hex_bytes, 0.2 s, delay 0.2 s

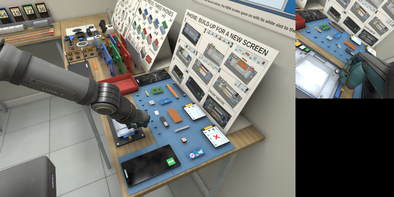R -62 477 391, -23 96 14, 93 18 31, 0, tips 15 30 90, 16 47 91, 6 37 58. Base. Camera 508, -3 66 75, 100 5 0

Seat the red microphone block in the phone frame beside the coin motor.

7FF7FE81C800800800FFF800800800800800800800800800800800800
